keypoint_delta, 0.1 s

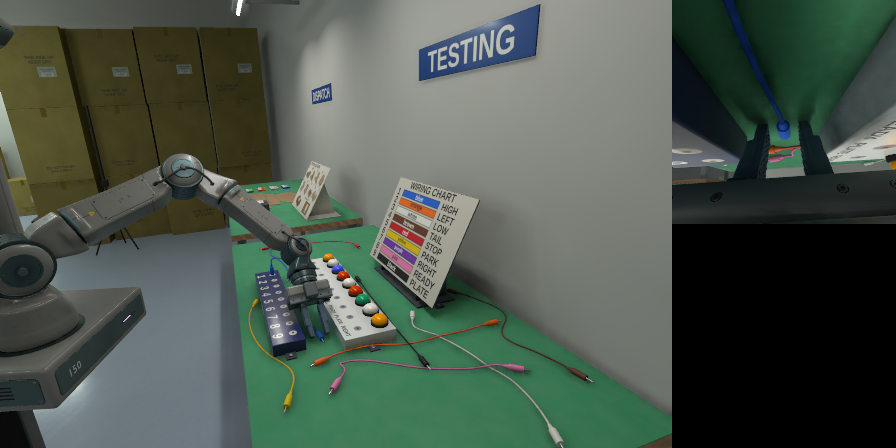R -71 499 781, 26 71 -66, 93 0 36, 27. Base. Camera 514, -2 28 96, 100 6 0

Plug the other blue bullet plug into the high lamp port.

R500501499524500510474500491 B500500500
